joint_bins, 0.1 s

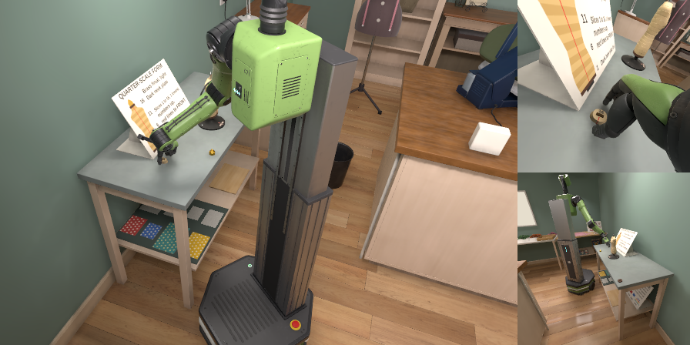R joints -23 34 83 -84 152, 180 -515 803, 15 -22 -96, -77 -64 3, 32, tips 15 15 124, 15 79 125, 6 43 74, -10 40 66. Torso joints 869. Base. Camera 615 743 1811, -46 -62 -64, -83 56 6

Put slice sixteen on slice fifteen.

129 127 126 129 128 83 128 128 128 128 128 128 128 128 128 128 128 128 128 128 128 128
